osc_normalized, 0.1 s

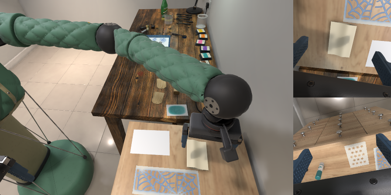R 590 -352 1117, 0 0 -100, 0 100 0, 110. L 976 -124 1001, 0 0 -100, -100 9 0, 110. Camera 867 -367 1456, -14 67 -73, 99 14 -6

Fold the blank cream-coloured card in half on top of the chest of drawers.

done
